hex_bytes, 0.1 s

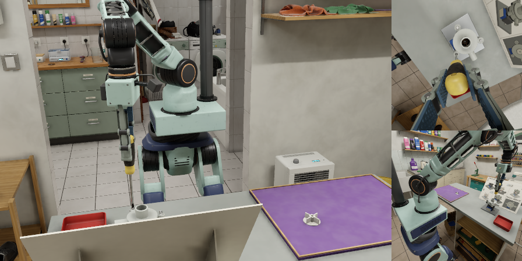R -176 364 889, -1 100 0, -4 0 -100, 30. Base. Camera 636, -1 34 94, 100 2 0

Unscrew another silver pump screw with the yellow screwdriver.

8068088008007FA568FFF800800800
